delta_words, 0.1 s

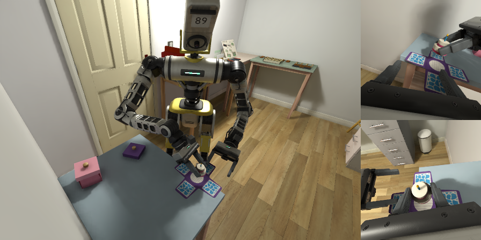R 97 523 436, 62 67 -41, -55 0 -83, 45. L 183 560 479, -54 23 -81, -84 -5 55, 91. Base. Camera 590, 2 55 84, 100 -3 0

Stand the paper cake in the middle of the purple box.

R left 12 down 8 away 8 tipaway 0 close 2 L left 35 down 12 away 10 tipnear 6 cw 6 tipleft 3 B500500500
